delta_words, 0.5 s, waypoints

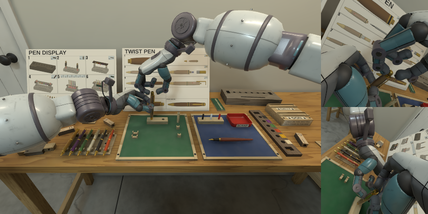R -29 282 540, 0 100 0, -100 0 1, 9, tips 24 37 133, 26 79 135, 9 55 93. L -29 338 541, 90 42 8, 13 -9 -99, 0, tips 25 -43 133, 27 -71 136, 9 -55 79. Base. Head 0 32. Camera 420, 0 54 84, 100 0 0

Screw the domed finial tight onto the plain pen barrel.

R left 3 near 1 ccw 28 close 1t500500500i500499500m500500500 L left 1 near 1 tipaway 0t505481491i506522483m500500501 B500500500 E500500
